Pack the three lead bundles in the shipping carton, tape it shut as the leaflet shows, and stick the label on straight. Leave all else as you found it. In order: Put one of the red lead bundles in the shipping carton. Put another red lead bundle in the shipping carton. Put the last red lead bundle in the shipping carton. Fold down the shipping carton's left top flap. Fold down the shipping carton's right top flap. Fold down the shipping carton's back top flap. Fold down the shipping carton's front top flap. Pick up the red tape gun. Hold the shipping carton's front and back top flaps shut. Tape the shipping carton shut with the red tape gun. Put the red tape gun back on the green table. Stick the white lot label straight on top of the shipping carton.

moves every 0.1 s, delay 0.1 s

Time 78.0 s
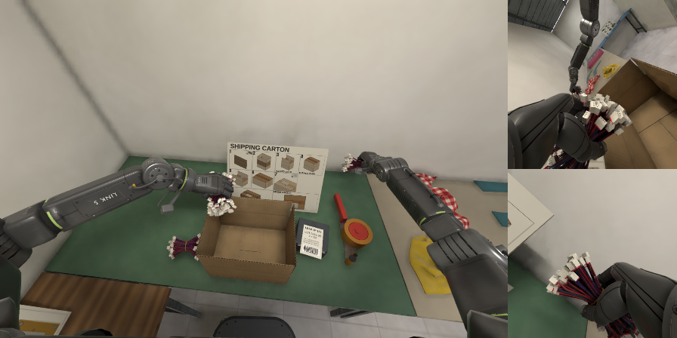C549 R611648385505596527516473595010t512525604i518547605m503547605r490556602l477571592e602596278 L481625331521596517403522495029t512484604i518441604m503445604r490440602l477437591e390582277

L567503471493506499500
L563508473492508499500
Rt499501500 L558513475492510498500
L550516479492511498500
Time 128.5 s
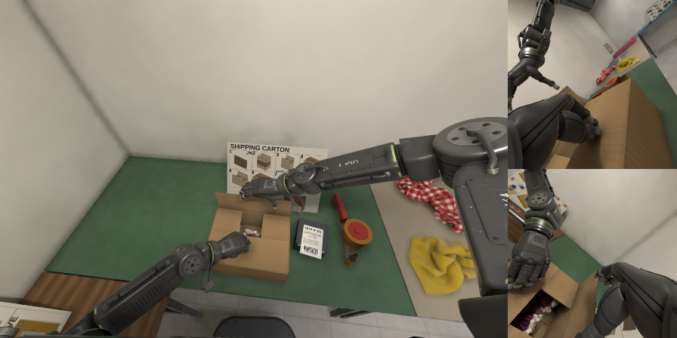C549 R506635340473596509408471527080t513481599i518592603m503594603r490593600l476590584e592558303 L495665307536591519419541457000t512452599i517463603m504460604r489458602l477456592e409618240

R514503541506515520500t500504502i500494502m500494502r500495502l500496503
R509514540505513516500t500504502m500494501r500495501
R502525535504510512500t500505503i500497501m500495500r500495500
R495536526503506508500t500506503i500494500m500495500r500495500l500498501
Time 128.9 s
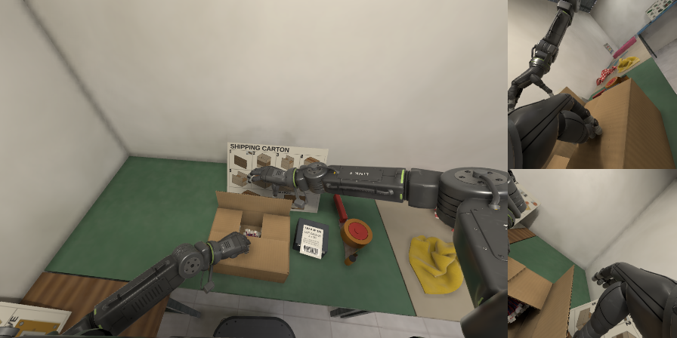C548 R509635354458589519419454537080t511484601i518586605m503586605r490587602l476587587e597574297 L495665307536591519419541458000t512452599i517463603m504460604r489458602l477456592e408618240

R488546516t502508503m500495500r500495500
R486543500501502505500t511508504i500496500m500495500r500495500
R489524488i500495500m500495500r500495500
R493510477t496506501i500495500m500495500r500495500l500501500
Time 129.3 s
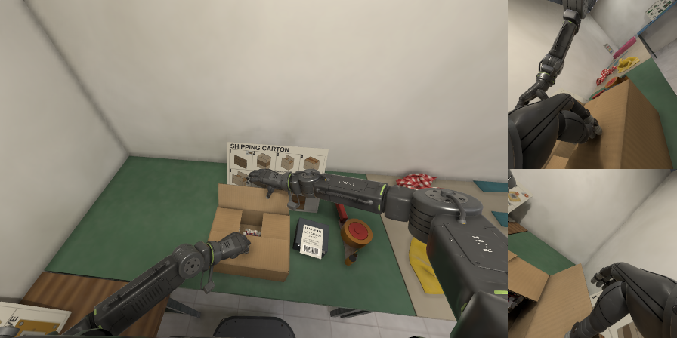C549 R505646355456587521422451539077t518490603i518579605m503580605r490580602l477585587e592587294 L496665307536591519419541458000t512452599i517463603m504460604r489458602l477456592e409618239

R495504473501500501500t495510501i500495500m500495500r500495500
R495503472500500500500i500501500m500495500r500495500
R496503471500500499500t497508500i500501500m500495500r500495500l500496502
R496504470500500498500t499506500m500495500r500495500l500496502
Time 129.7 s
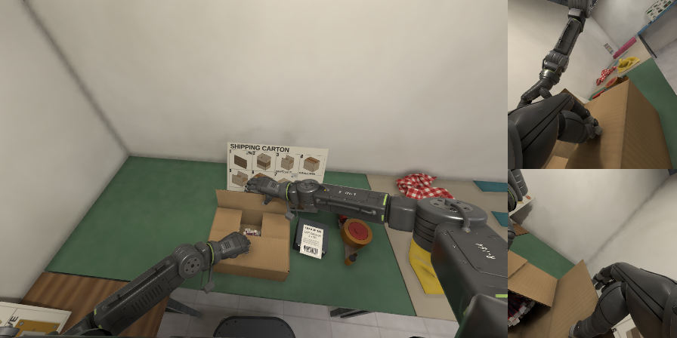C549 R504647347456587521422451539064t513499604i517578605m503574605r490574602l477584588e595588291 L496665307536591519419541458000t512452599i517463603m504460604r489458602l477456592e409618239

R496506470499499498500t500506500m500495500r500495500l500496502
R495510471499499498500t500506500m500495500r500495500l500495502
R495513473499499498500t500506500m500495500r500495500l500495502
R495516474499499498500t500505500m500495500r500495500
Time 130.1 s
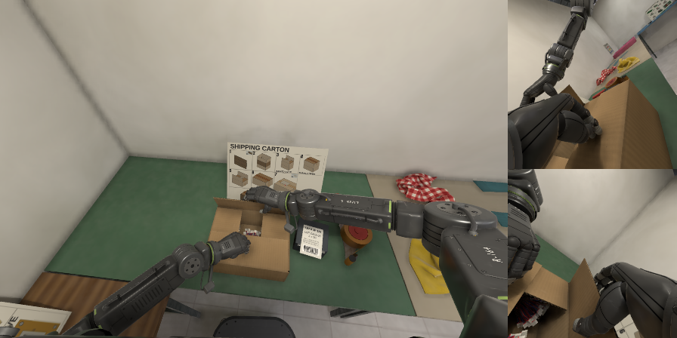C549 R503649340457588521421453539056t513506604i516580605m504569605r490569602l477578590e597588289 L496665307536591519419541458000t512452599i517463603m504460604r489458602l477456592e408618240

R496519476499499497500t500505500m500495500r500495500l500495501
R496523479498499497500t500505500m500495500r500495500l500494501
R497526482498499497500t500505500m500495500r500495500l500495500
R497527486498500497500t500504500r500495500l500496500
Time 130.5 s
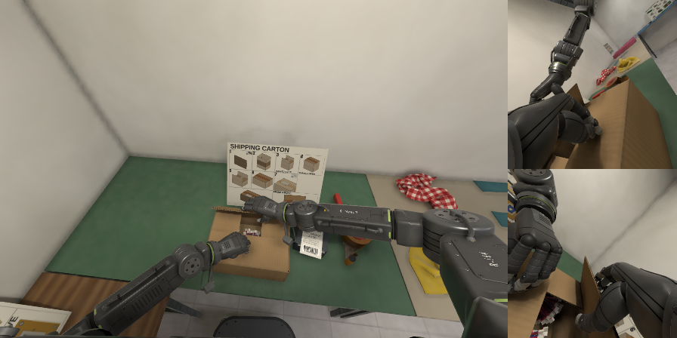C549 R502654333459589520420455539049t513512604i516581604m503565606r490563602l477571592e597591287 L496665307536591519419541458000t512452599i517463603m504460604r489458602l477456592e408618240

R498527490499500497500t500504500m500499500r500495500l500497500
R499527494499500496500m501499500r500495500l500496500
R499525498498499496500m502499500r500495500l500496500
R499521501t496504500m502500500r500495500l500496500
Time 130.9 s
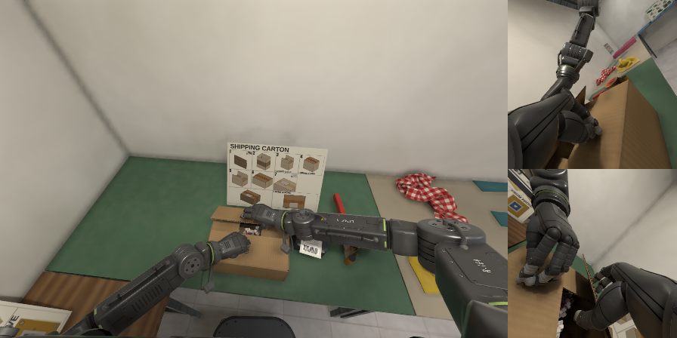C548 R501660330461590520420456540049t517514604i517580605m501570605r490556602l477567592e596595285 L495665307536591519419541458000t512452599i517463603m504459604r489458602l477456592e408618241

Rm502500501r499500500l500496500
Rl500496500
Rm501500501r500499500l500496500
Rm501500501r501499500l500496500
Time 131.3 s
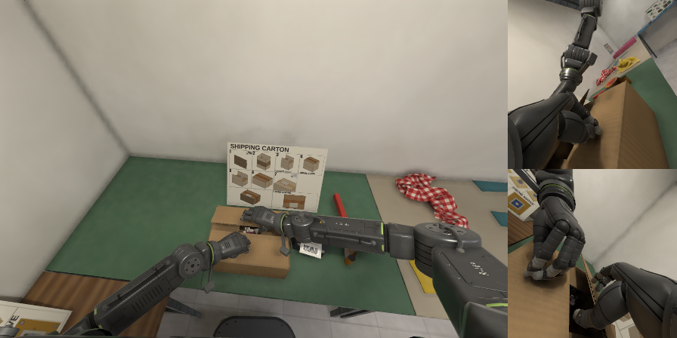C548 R501662330462590521420457541050t519514605i517580605m502573605r489559602l477562592e595598284 L495664307536591519419541458000t512452599i517463603m504459604r489458602l477456592e408618241

Rt494499500r501502500l499499500
Rt512504499i500489501m502494501r500507500l500505500
Rt513506499i500488501m503491501r499510500l500506500
Rt512510498m504491501
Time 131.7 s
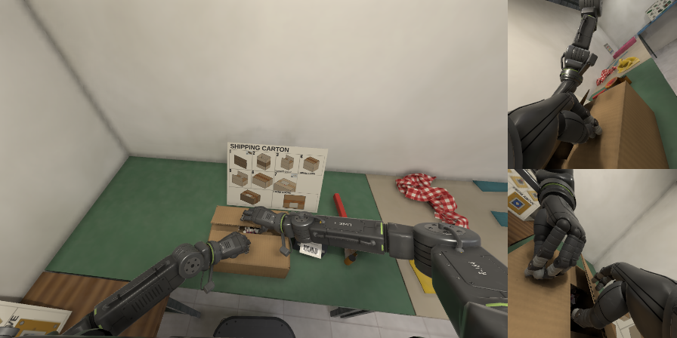C548 R501663330462590520419457540047t527515604i518577605m504572605r489565602l477564592e594598284 L496664307536591519419541458000t512452599i517463603m504459604r489458602l477456592e408618240

Rt508511498m502490501r499500500
Rt506512498r500496500
Rt504510498m499489500
Rt503506498i500494500m498487498r501497500
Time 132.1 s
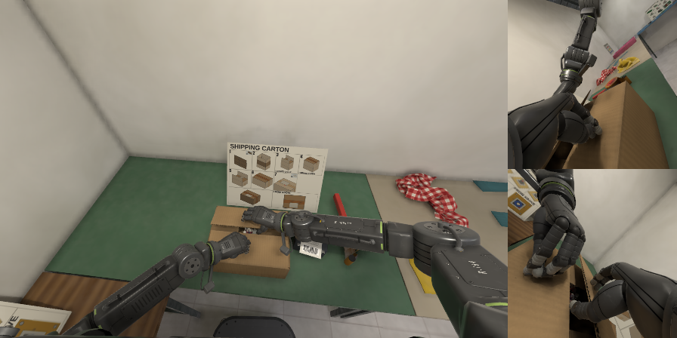C548 R501663330462590520419457540040t531520604i517575605m505572606r488565602l477565592e594597284 L495664307536591519419541458000t512452599i517463603m504460604r489458602l477456592e408618240

Rt503503499i501495500m497486497
Rt503502499i501496500m498486497
hold
hold
R499504497
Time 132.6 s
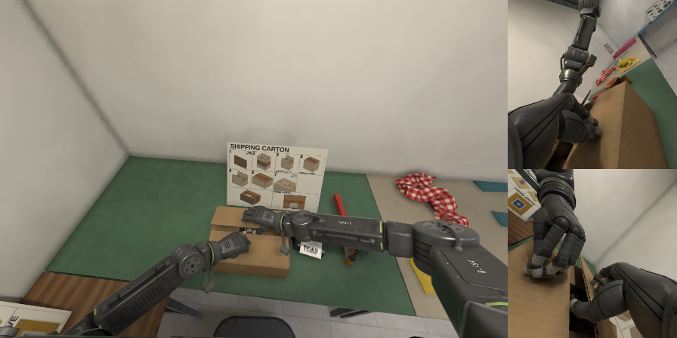C548 R501663330462590519419457540038t531520603i517575605m501568605r489563602l477565592e594597285 L496664307536591519419541458000t512452599i517463603m504459604r489458602l477456592e408618240

R499503493499500499500
R499501489
R499499485498499500500
R499499486495499498500t515502496m503502500
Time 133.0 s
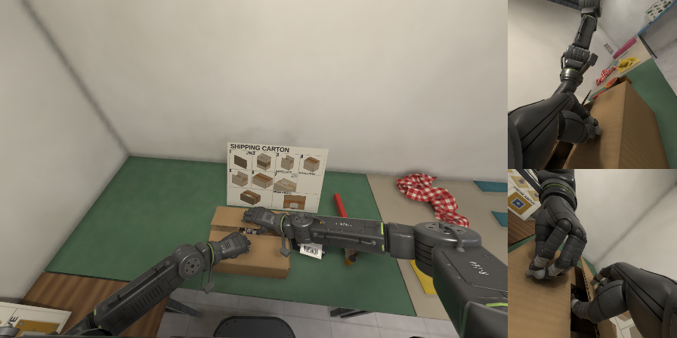C549 R501663328462590520419457540035t530522603i517574605m501566605r489563602l477565592e595597283 L496664307536591519419541458000t512452599i517463603m504460604r489458602l477456592e408618239

R499501491491499495500t514501496i500497500m505509501
R499504496488499493500t513501496m506514501
R500501501502500501500t511501496m506511501 L500501500500500500500
Rt511501495m500500501
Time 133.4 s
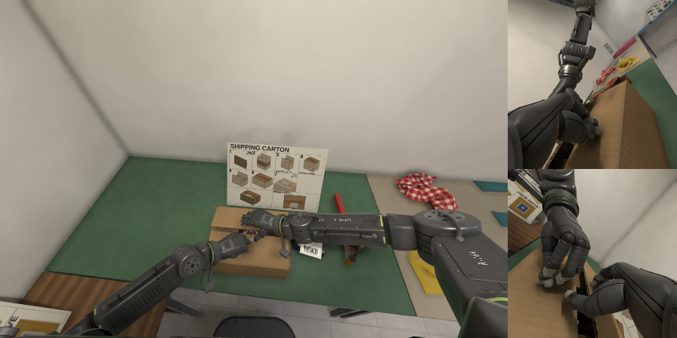C549 R501662325465593512417464543038t547523599i517572605m506576606r489563602l477565592e595592288 L496665307536591519419541458000t512452599i517463603m504460604r489458602l477456592e408618240

Rt511502495m497494500
Rt511502494m496492499
hold
hold
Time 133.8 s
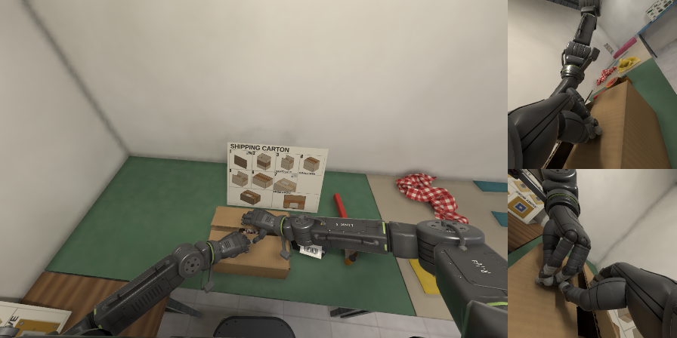C549 R501662326462591518419458541034t560525593i518573605m504571605r489563602l477565592e596596284 L496664307536591519419541458000t512452599i517463603m504460604r489458602l477456592e409618240

R500506502498500498500
R501509503496500497500
R501513505494500496500
R501514506493501496500
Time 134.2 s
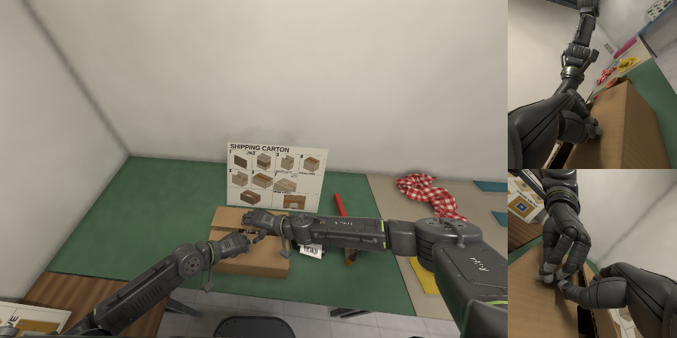C548 R501663326463592516418460541034t562525591i518573605m504570605r489563602l477565592e595595285 L496664307536591520419541458000t512452599i517463603m504460604r489458602l477456592e409618240

R501514506493501496500
R502512506494500496500m499499501
R502509505m499497502
R501506503m499496502
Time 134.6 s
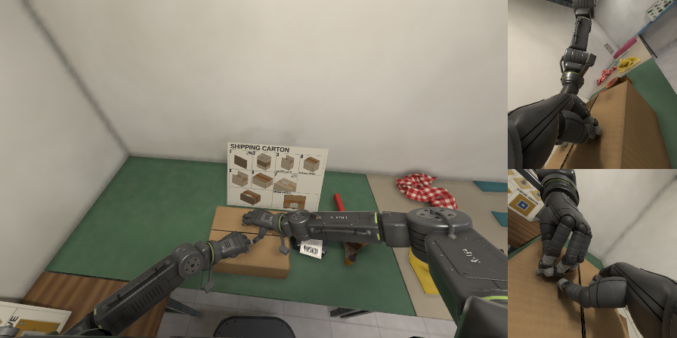C548 R502666328467594509417466544032t563526591i518570605m504571605r489563602l477565592e592592290 L496664307536591519419541458000t512452599i517463603m504460604r489458602l477456592e409618240

Rm499495501
R501504501499501499500m498494500
Rm498494499
Rm498494498
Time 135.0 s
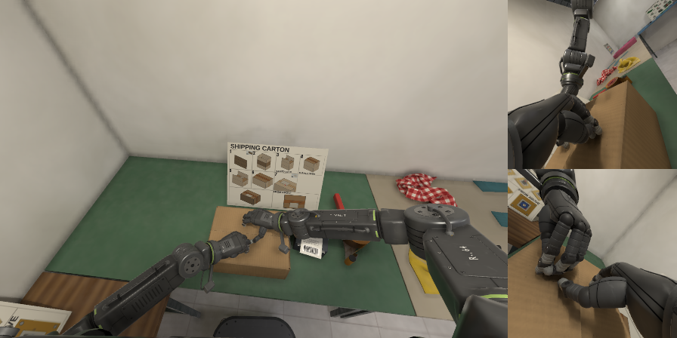C548 R502667328467594508417467544031t563526590i518570605m503570606r489563602l477565592e592592291 L496664307536591519419541458000t512452599i517463603m504460604r489458602l477456592e409618240

Rm499494497
R502499503m500494497 L499499497
R505490504m502495498 L496491494
R508480506500500499500m503498500r499500501 L493481490
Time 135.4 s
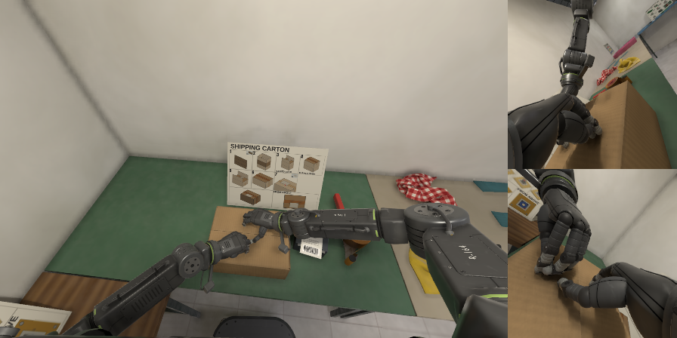C549 R502666328467594508417467545029t564526590i518570605m503567603r489563602l477565592e592591291 L495663307536591519419541458000t512452599i517463603m504460604r489458602l477456592e408618239

R512470507m504501503 L490472487
R516462508i500498500 L487462488
R520454508t497499502i500497500m500504502 L482455491
R525449509500501499500 L479449498503499499500
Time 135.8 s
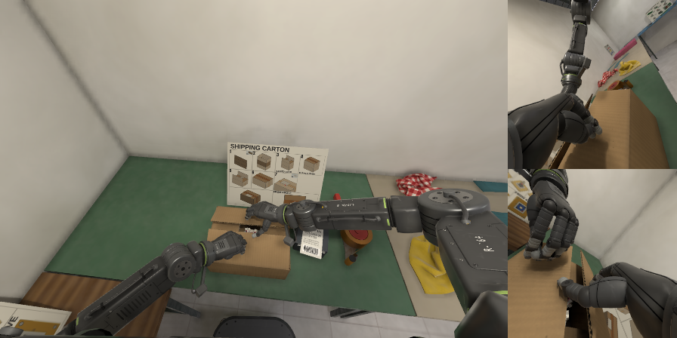C549 R505657330468594508417468545030t564526590i518571605m506568606r488563603l477565592e595583294 L492654304536591519419541457000t512452599i517463603m504460604r489458602l477456592e405615236

R529444512501503499500t499500500m497501499r500500499 L479444505508498497500
R533444517503505501500m498500499r501500499 L479443515513495495500e480482495
R499502499500500500500t501500499 L501502499500500500500
hold
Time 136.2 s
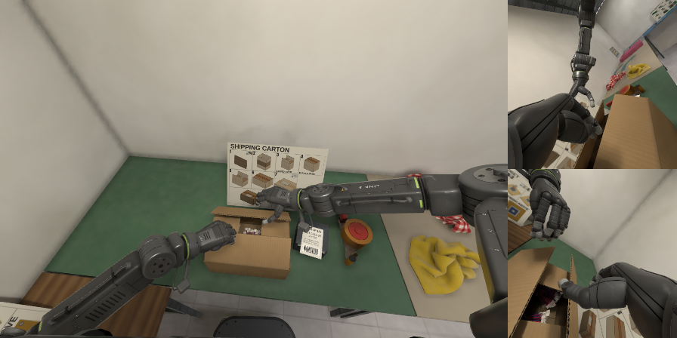C549 R515639334468594511418467547030t562526590i518569605m503570605r489563602l477565592e603567294 L485637306538588528422546459000t512452599i517463603m504460604r489458602l477456592e397609234

hold
hold
hold
R500488498 L500489498
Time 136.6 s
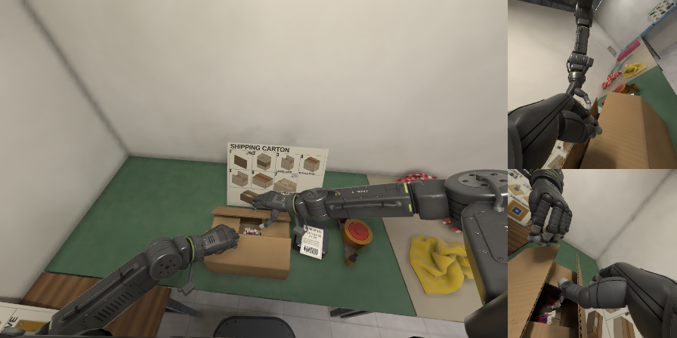C549 R510646332469595508417468546031t563526590i518569605m503570605r489563602l477565592e600572295 L488644304536591522420542458000t512452599i517463603m504460604r489458602l477456592e399611234

R503474500501500500500 L498475500t504488492i499507497m500502498r500495501l498495501
R513463506504502499500 L491464509500498499500t501514503i501486503m499484502r499482503l497483503
R525460513508503498500 L482459518501497498500t501536506i501465503m499469502r500473501l499472501
R537461521512505498500 L472461528502495497500t500543507i503463503m499467502r500473499l501473498
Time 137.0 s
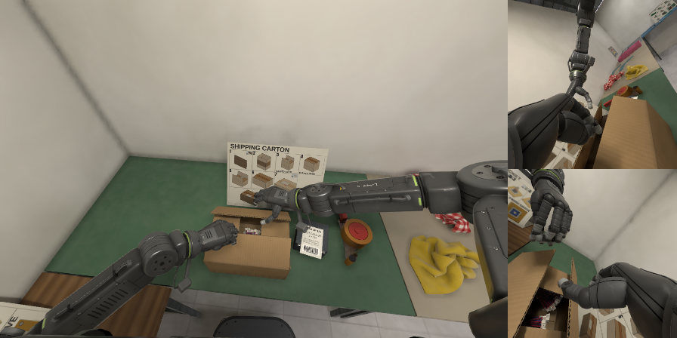C549 R512638333469594511417468546031t563526590i518569605m503570605r489563602l477565592e602566295 L486636305537590522420543457000t512452598i518460603m503456604r489447604l474445594e398610235

R545464526514506500500 L466463535502493497500t501540507i500468502m500475501r501483498
R548466530515506502500 L462466540502492496500t501521500i499487499m501489499r501490499l502492497e479477515
R549466531515506504500 L460467542503492496500i498495499e481477514
R549466532514507507500 L460467542503492496500
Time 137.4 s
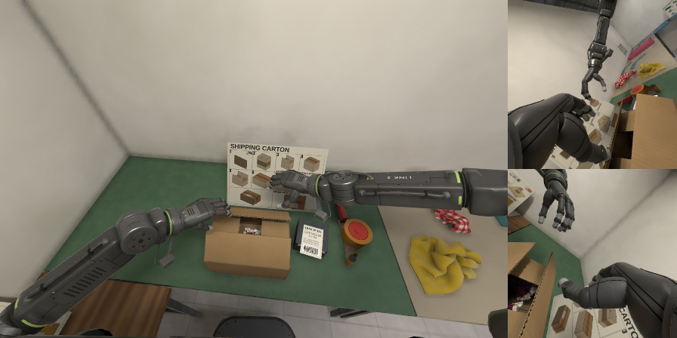C549 R526626342470592527420461545031t563526590i518569605m503570605r489563602l477565592e611559288 L476624316538589526425546452058t512495605i518425606m503424606r490424603l477424591e391603241

R549466532513507510500 L459467541503492496500
R550465532511508513500 L459467541503492496500l499497499
R551466531509509515500 L460468541503492496500
R551467528507510517500 L462470539503492496500
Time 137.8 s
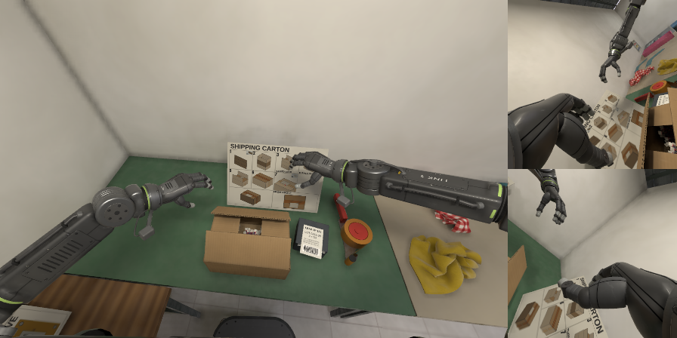C549 R541615352463584541428447545031t563526590i518569605m503570605r489563602l477565592e619563276 L463614330540586532432551448062t513498605i517423606m504423606r490423603l477424591e386596245

R548470525504510517500 L465472536502493496500
R543474520503510516500 L469476531502494497500
R536479516501509514500 L474480525502495497500
R524487510501507510500 L483487516
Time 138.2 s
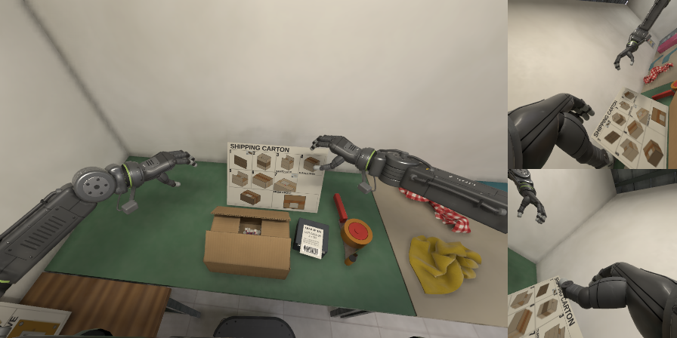C549 R557604361453573550446432549031t563526590i518569605m503570605r489563602l477565592e623569266 L451604343541584537438555444062t513498605i517423606m504423606r490423603l477423591e384591250

L491493508501497499500
R504498501
hold
hold
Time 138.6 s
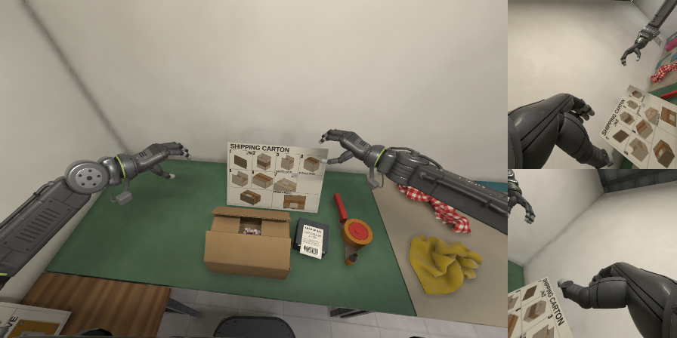C549 R560602363452571552451429551031t563526590i518569605m503570605r489563602l477565592e624570265 L449602345541583538440556443062t513498605i517423606m504423606r490423603l477423591e384591251

hold
hold
hold
L500502498
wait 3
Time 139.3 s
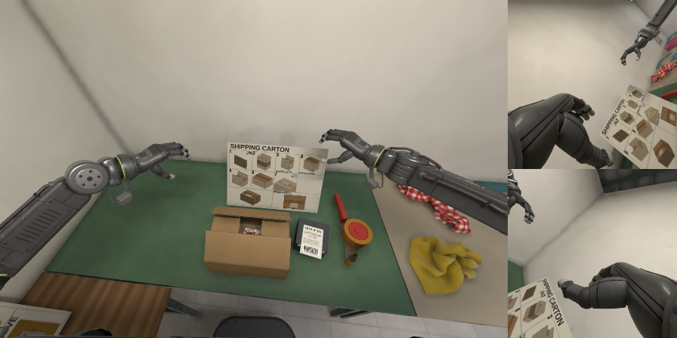C549 R560602363452571552451429551031t563526590i518569605m503570605r489563602l477565592e624570265 L449602345540583539440556442062t513498605i517423606m504423606r490423603l477423591e384591251

L499500499
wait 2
Rt501502499i500503500
Rt505513495i501513499m500510501r500504501l500501500
Rt504537483i502531493m500531499r499517501l498507499
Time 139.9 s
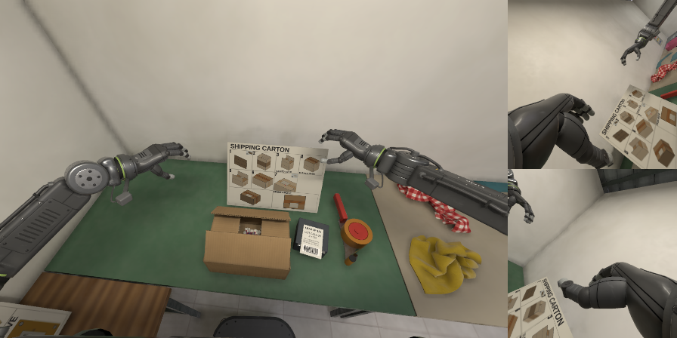C549 R560602363452571552451429551031t563527589i518571605m503570605r489563602l477565592e624570265 L449602345540583539440556442062t513498605i517423606m504423606r490423603l477423591e384591250

Rt489553476i504540484m500547489r498535496l494518495
Rt477548478i504535479m500545480r497547484l491530486
Rt478530485i503521484l492530481
Rt491511493i501509491m501511491l495518486
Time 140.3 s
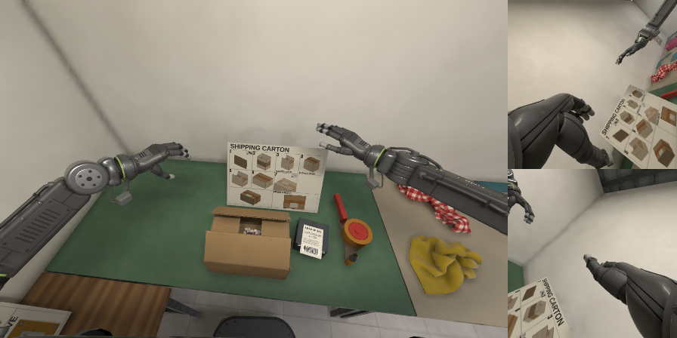C549 R560602363452571552451429551023t552584563i522617586m503624590r486611591l469595580e624570265 L449602345540583539440556442062t513498605i517423606m504423606r490423603l477423591e384591250

Rt495503498i500504496m501504496r499508493l498508493
Rt498500501m500502498r499506495l499503497
Rt498500501r499505496 B501499497
Ri500501498m500501499r500502497 B504495487
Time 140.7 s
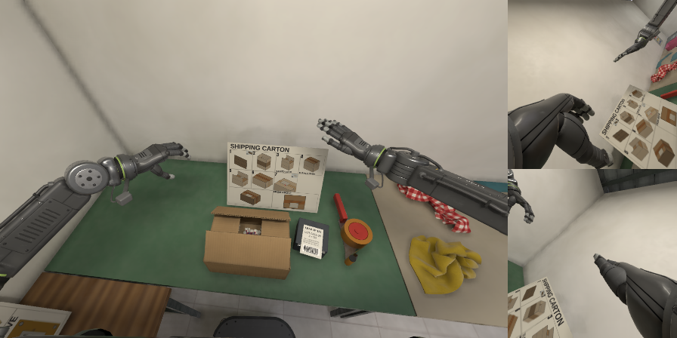C549 R560602363452571552451429551025t547587562i522621582m504628586r485621583l466603572e624570265 L449602345540583539440556443062t513498605i517423606m504423606r490423603l477423591e384591251

Rl500501499 B509489472
Rr500502498 L503501500 B514484457
Ri500501499r500502497l500501499 B517479445
R503502501 B520475435
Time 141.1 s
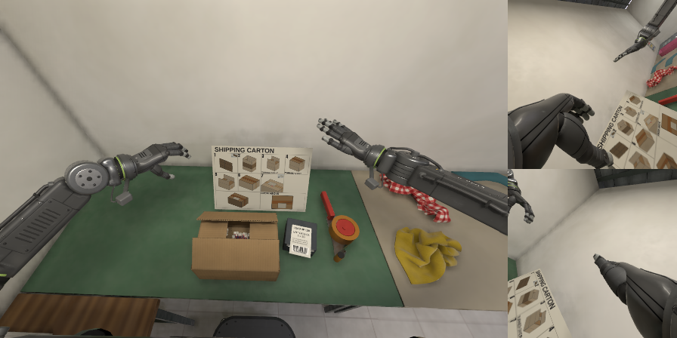C549 R560602363452571552451429551025t547587562i522620583m504629585r485621583l466604571e624570265 L449602345541583539440556443062t513498605i517423606m504423606r490423603l477423591e384591251

B522471428
Ri500502498 B523470424
B523470423
Rr500502497 B523471425
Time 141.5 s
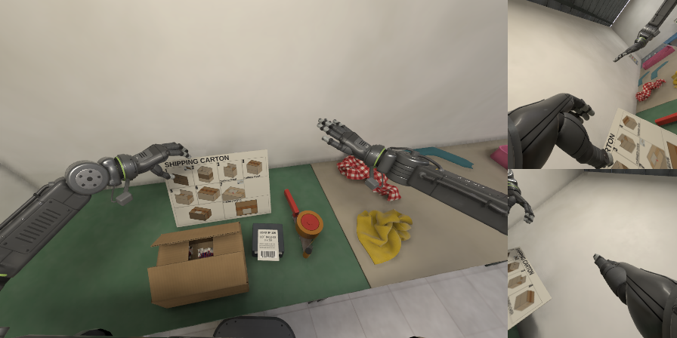C549 R560602363452571552451429551025t547587562i522621581m504629585r486620584l466604571e623570264 L449602345540583539440556442062t513498605i517423606m504423606r490423603l477423591e384591250

B521473430
B519476438
B515480450
B512486463
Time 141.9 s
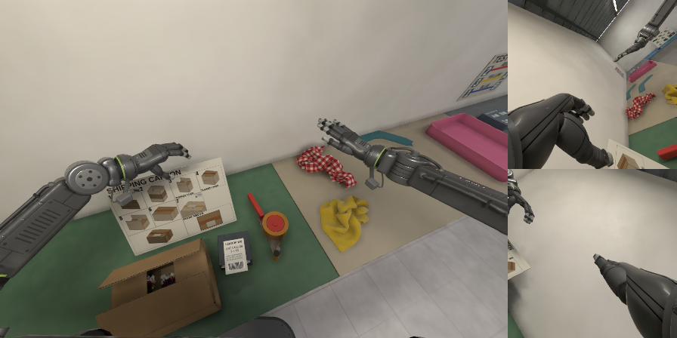C549 R560602362452571552451429551025t547587562i522621581m504629585r486620585l466604571e623570264 L449602345540583539440556442062t513498605i517423606m504423606r490423603l477423591e383591250

B507492478
hold
hold
hold
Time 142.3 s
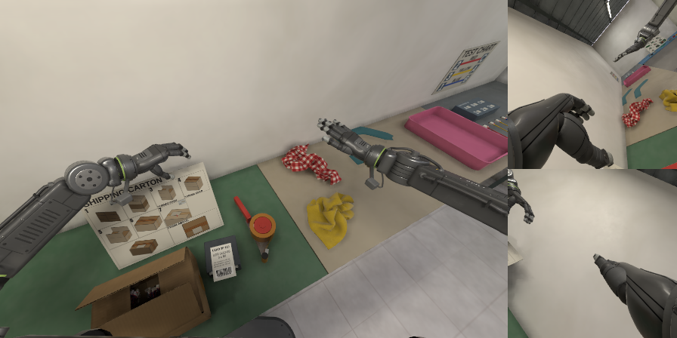C549 R560602362452571552451429551025t547587562i522621581m504629585r486620585l466604571e624570264 L449602345540583539440556442062t513498605i517423606m504423606r490423603l477423591e384591250

hold
hold
hold
hold
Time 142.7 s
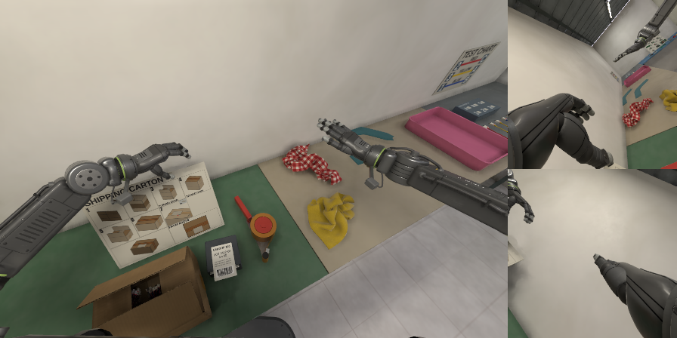C549 R560602363452571552451429551025t547587562i522621581m504629585r486620585l466604571e623570265 L449602345540583539440556442062t513498605i517423606m504423606r490423603l477423591e383591250

hold
R500501498 L500501498
R500506499e500505500 L500506499e500505500
R500513499e500512500 L500513499e500512500
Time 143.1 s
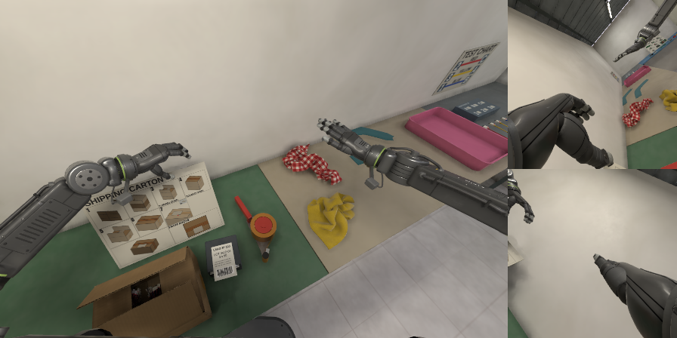C549 R560602363452571552451429551025t547587562i522621581m504629585r486620585l466604571e624570265 L449602345540583539440556443062t513498605i517423606m504423606r490423603l477423591e384591251

R500522499e500521500 L500522499e500521500
R500529499e500528500 L500529499e501527500
R500534499e499532500 L500534499e501531499
R500534499e499532500 L500533499e501531499
